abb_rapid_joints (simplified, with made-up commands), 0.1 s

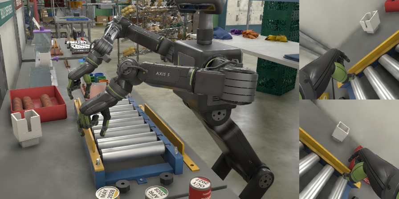R joints 118 38 -113 111 69 -60 73, 523 -106 1057, 7 1 -100, 98 16 7, 27, tips 15 18 124, 15 76 125, 6 44 66, -10 41 59, -22 40 54. L joints 114 64 -107 113 71 -59 48, 520 269 1058, 8 -1 -100, -99 12 -9, 27, tips 15 -18 125, 15 -77 125, 6 -44 66, -10 -42 59, -21 -40 54. Torso joints 427. Base. Camera 623 1147 1457, -29 -90 -32, -95 31 0
T_ROB_R: MoveAbsJ [117.7,37.6,-112.8,110.9,68.8,-60.1,72.7], v10, fine, tool0;
T_ROB_R: g_MoveTo 27.2;
T_ROB_R: Set_thumb [15.4,17.7,124.4];
T_ROB_R: Set_index [15.3,76.2,125.0];
T_ROB_R: Set_middle [6.4,43.6,66.2];
T_ROB_R: Set_ring [-10.0,41.1,59.4];
T_ROB_R: Set_little [-21.6,39.9,54.4];
T_ROB_L: MoveAbsJ [113.7,64.4,-107.5,112.6,70.8,-58.9,48.5], v10, fine, tool0;
T_ROB_L: g_MoveTo 26.8;
T_ROB_L: Set_thumb [15.2,-18.4,124.5];
T_ROB_L: Set_index [14.9,-76.9,125.3];
T_ROB_L: Set_middle [6.3,-43.6,65.8];
T_ROB_L: Set_ring [-10.3,-41.5,59.2];
T_ROB_L: Set_little [-21.3,-39.8,53.6];
Set_torso [426.9];
Set_base [0.0,0.0,0.0];

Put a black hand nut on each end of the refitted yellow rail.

T_ROB_R: MoveAbsJ [120.2,46.8,-113.2,112.4,77.1,-54.5,53.3], v400, fine, tool0;
T_ROB_R: g_MoveTo 38.2;
T_ROB_R: Set_thumb [15.4,9.3,124.0];
T_ROB_R: Set_index [15.1,84.1,124.8];
T_ROB_R: Set_middle [6.4,43.0,72.9];
T_ROB_R: Set_ring [-10.0,41.0,63.1];
T_ROB_R: Set_little [-21.4,39.9,56.0];
T_ROB_L: MoveAbsJ [116.5,69.0,-106.8,112.7,73.9,-63.6,46.4], v300, fine, tool0;
T_ROB_L: g_MoveTo 38.5;
T_ROB_L: Set_thumb [15.2,-9.4,124.3];
T_ROB_L: Set_index [15.3,-83.6,125.5];
T_ROB_L: Set_middle [6.4,-43.1,72.0];
T_ROB_L: Set_ring [-10.4,-40.2,63.6];
T_ROB_L: Set_little [-21.1,-39.2,57.8];
Set_base [-0.1,-0.2,0.0];
